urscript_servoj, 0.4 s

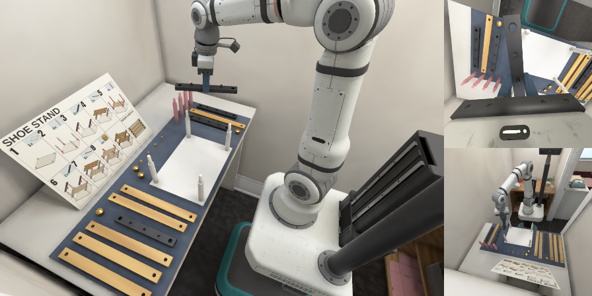R joints 24 6 103 0 71 -44, 462 -183 1158, 0 0 -100, -34 94 0, 25. Torso joints 503. Base. Camera 198 428 1572, 20 -64 -74, -93 -35 6
servoj([0.4265, 0.1046, 1.7985, -0.0023, 1.2356, -0.7760])
rq_move(197)
set_torso([0.503])
set_base([0.000, 0.000, 0.0000])

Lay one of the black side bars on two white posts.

servoj([0.4307, 0.1446, 1.9708, 0.0016, 1.0217, -0.4914])
rq_move(220)
set_base([0.000, 0.000, 0.0002])
